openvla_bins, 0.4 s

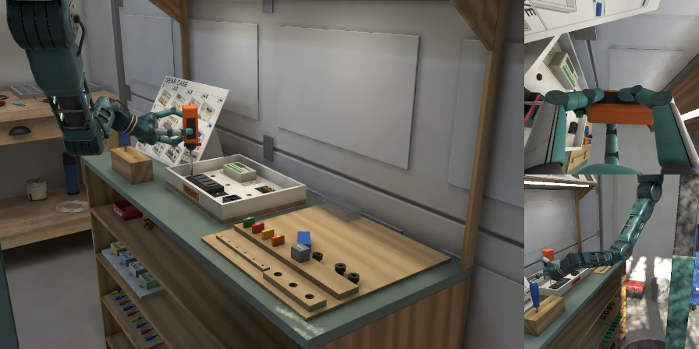R -218 -137 1561, 100 -2 7, 4 -68 -73, 40, tips 0 -22 148, 18 10 148, -37 21 152. Base. Camera 1389, -1 -95 -32

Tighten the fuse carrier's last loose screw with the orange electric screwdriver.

126 129 131 128 128 128 44 128 126 129 130 129 129 126 129 130 128 128 128
